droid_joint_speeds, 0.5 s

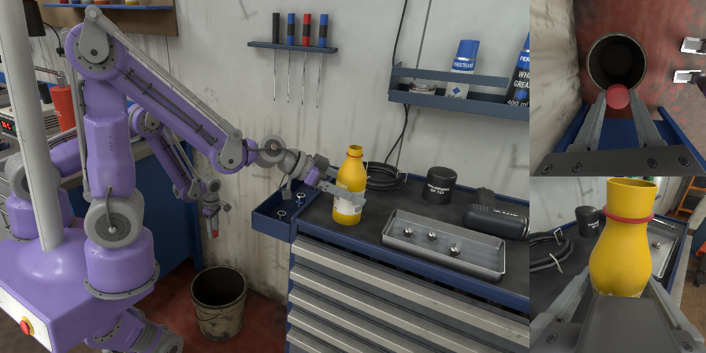R joints 43 0 130 -33 26 42, 333 -598 1030, 45 -79 -42, -87 -50 0, 80. L joints -16 70 153 -2 84 114, 484 17 559, 0 0 -100, -99 -14 0, 36. Torso joints 306. Camera -403 -792 1451, 75 47 -46, 53 -85 1

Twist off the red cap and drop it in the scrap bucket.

[0.00, 0.00, 0.00, 0.00, 0.00, 0.00, 0.01, 0.01, 0.23, 0.04, 0.00, 0.00, 0.01, 0.05, 0.000]
